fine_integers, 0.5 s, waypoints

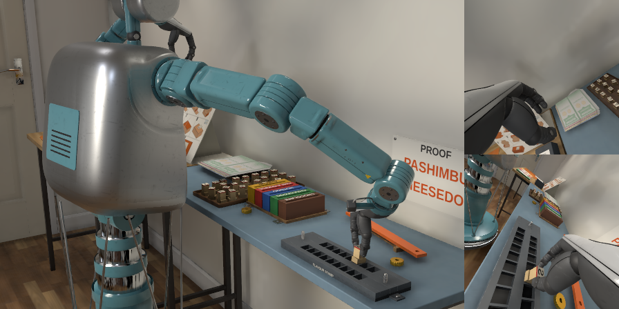R 274 -616 55, -3 8 -100, 53 85 6, 7, tips 10 31 124, 16 61 125, 7 45 63. L 412 250 429, 0 0 -100, -100 0 0, 39, tips 15 -19 124, 24 -74 125, 6 -74 125. Base. Camera -729 -1403 589, 61 75 -24, 77 -64 -3
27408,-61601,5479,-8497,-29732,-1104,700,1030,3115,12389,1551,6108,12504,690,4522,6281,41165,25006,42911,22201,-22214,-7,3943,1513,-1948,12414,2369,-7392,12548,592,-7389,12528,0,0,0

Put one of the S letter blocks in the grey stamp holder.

27542,-61645,5169,-8611,-30242,-1284,0,1237,4355,12074,1744,4915,12108,688,4456,6369,41169,25007,42907,22217,-22210,18,3937,1524,-1922,12415,2383,-7317,12564,589,-7411,12534,-40,-22,-4
